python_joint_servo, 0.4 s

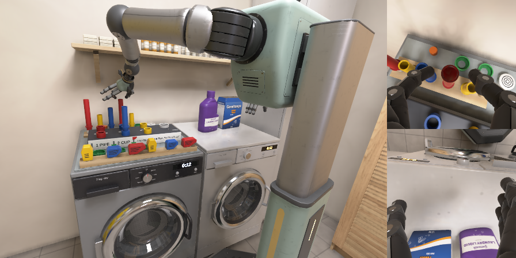R joints -25 110 19 142 -71 5 61, 325 -351 211, 0 0 -100, 0 100 0, 126, tips 0 -75 145, 23 74 147, 0 74 147, -23 74 147. L joints 100 34 -118 69 -39 -14 -139, 830 298 237, 69 7 -72, 9 -100 -1, 48, tips 0 34 145, 23 -102 129, 0 -32 147, -23 -103 129. Torso joints 840. Base. Camera -304 613 409, 75 -58 -30, -59 -80 6
right.servo_j([-0.429, 1.928, 0.326, 2.487, -1.241, 0.094, 1.066])
right.gripper.move(0.126)
right.move_thumb(0.000, -0.075, 0.145)
right.move_index(0.023, 0.074, 0.147)
right.move_middle(0.000, 0.074, 0.147)
right.move_ring(-0.023, 0.074, 0.147)
left.servo_j([1.751, 0.590, -2.061, 1.208, -0.682, -0.250, -2.423])
left.gripper.move(0.048)
left.move_thumb(0.000, 0.034, 0.145)
left.move_index(0.023, -0.102, 0.129)
left.move_middle(0.000, -0.032, 0.147)
left.move_ring(-0.023, -0.103, 0.129)
torso.move(0.840)
base.move(0.000, 0.000, 0.000)

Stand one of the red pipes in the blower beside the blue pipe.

right.servo_j([-0.429, 1.928, 0.326, 2.486, -1.240, 0.095, 1.065])
left.servo_j([1.739, 0.593, -2.063, 1.210, -0.652, -0.266, -2.427])
left.gripper.move(0.047)
left.move_thumb(0.000, 0.033, 0.145)
left.move_index(0.023, -0.101, 0.130)
left.move_ring(-0.023, -0.102, 0.130)
